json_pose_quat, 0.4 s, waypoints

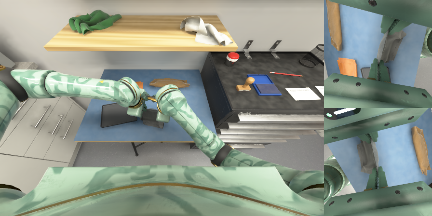R 387 2 930, 35 13 -93, 93 -18 32, 4. L 408 88 928, 30 -13 -94, -93 20 -32, 5. Base. Head 0 58. Camera 127 0 1382, 53 0 -85, 0 -100 0
{"right": {"position": [0.387, 0.002, 0.930], "rotation": [0.064, 0.748, 0.636, 0.179], "gripper": 0.004}, "left": {"position": [0.408, 0.088, 0.928], "rotation": [0.080, -0.617, 0.769, -0.146], "gripper": 0.005}, "base": [0.000, 0.000, 0.000], "head": [-0.001, 1.013]}

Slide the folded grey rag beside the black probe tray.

{"right": {"position": [0.404, -0.009, 0.963], "rotation": [0.098, 0.692, 0.679, 0.226], "gripper": 0.007}, "left": {"position": [0.412, 0.080, 0.961], "rotation": [0.133, -0.655, 0.720, -0.187], "gripper": 0.000}}
